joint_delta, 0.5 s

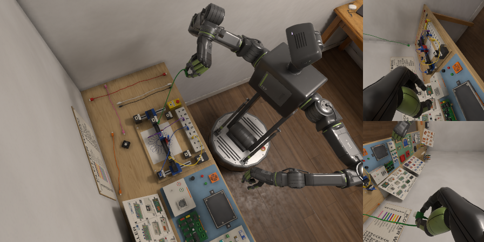R joints 120 44 -56 86 90 -89 -43, 494 -218 604, 75 -20 -64, 26 96 0, 4, tips 17 34 124, 16 61 125, 6 44 65, -10 43 58, -22 41 52. L joints 100 74 -96 112 -73 40 108, 507 248 245, 66 0 -75, 0 100 0, 12, tips 15 -28 124, 15 -66 126, 7 -44 74, -10 -40 66, -22 -39 60. Torso joints 463. Base. Camera 881 167 1424, -27 -28 -92, -77 64 3

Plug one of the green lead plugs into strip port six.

R500500500501500499501496t500507498i501493498m500500500r500500499l500500500 L500500500500500500500499t500501500i499500500m500500500r500500500l500500500
